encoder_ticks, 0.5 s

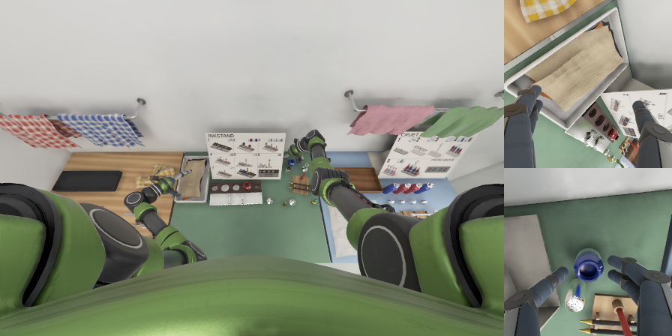R joints 10 33 37 40 -81 69, 617 -248 45, 0 0 -100, 1 -100 0, 57, tips 0 -38 145, 12 37 147, -12 36 147. L joints 51 -7 93 74 -87 83, 435 369 127, 47 -31 -83, 64 -53 56, 126, tips 0 75 145, 12 -74 147, -12 -74 147. Torso joints 773. Base. Head 0 63. Camera 98 0 959, 46 0 -89, 0 -100 0
2167,2425,2466,2501,1122,2831,57,0,-38,145,12,37,147,-12,36,147,2633,1963,3103,2894,1054,2993,126,0,75,145,12,-74,147,-12,-74,147,773,0,0,2048,2049,2761

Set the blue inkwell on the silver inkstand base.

2166,2450,2395,2507,1157,2801,58,0,-38,145,12,37,147,-12,37,147,2634,1963,3103,2894,1054,2993,126,0,75,145,12,-73,146,-12,-74,147,773,0,0,2048,2049,2761
